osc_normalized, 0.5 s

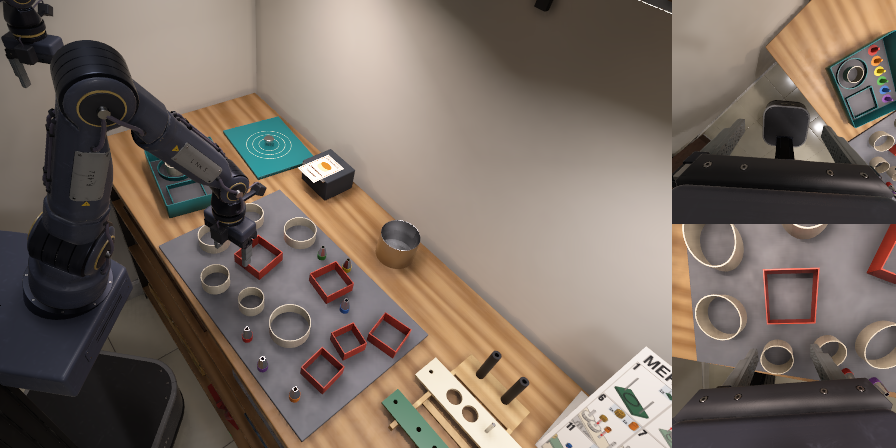R 216 -444 962, 0 1 -100, -46 -89 -1, 74. L 472 57 1154, 0 0 -100, 0 -100 0, 110. Base. Camera -414 -662 1791, 68 -1 -73, 11 -99 12

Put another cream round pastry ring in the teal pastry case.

[-0.408, -0.326, -0.116, 0.007, -0.005, -0.054, -0.35, 0.002, -0.001, -0.001, 0.000, 0.000, 0.000, -1.00, 0.000, 0.000, 0.000]
